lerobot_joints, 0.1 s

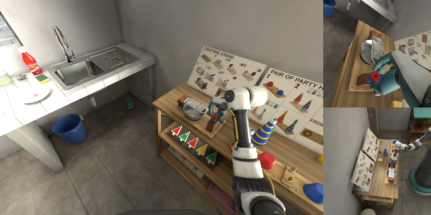R joints 32 16 99 30 -93 -17, 562 -273 139, 0 0 -100, 91 41 0, 25, tips 15 23 124, 23 62 125, 6 63 127, -10 40 66, -22 39 60. Torso joints 352. Base. Head -1 43. Camera 91 -5 657, 71 -1 -70, -1 -100 0
{"j1.pos": 31.8, "j2.pos": 15.7, "j3.pos": 98.6, "j4.pos": 29.8, "j5.pos": -92.8, "j6.pos": -16.7, "grip.pos": 26, "thumb_x.pos": 15.3, "thumb_y.pos": 23.4, "thumb_z.pos": 124.3, "index_x.pos": 23.4, "index_y.pos": 62.5, "index_z.pos": 125.4, "middle_x.pos": 6.2, "middle_y.pos": 63.4, "middle_z.pos": 126.6, "ring_x.pos": -9.6, "ring_y.pos": 40.0, "ring_z.pos": 66.1, "little_x.pos": -21.6, "little_y.pos": 39.1, "little_z.pos": 59.6, "t1.pos": 352.5, "forward.pos": 0.0, "left.pos": 0.0, "turn_left.pos": 0.0, "pan.pos": -0.6, "tilt.pos": 42.5}

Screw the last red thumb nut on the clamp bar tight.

{"j1.pos": 30.2, "j2.pos": 6.3, "j3.pos": 100.0, "j4.pos": 2.9, "j5.pos": -91.4, "j6.pos": 4.8, "grip.pos": 6, "thumb_x.pos": 16.7, "thumb_y.pos": 41.6, "thumb_z.pos": 119.7, "index_x.pos": 22.5, "index_y.pos": 52.5, "index_z.pos": 122.4, "middle_x.pos": 5.8, "middle_y.pos": 52.1, "middle_z.pos": 121.6, "ring_x.pos": -9.6, "ring_y.pos": 40.0, "ring_z.pos": 63.1, "little_x.pos": -20.6, "little_y.pos": 39.1, "little_z.pos": 56.7, "t1.pos": 352.5, "forward.pos": -0.1, "left.pos": 0.0, "turn_left.pos": 0.0, "pan.pos": -0.6, "tilt.pos": 42.5}
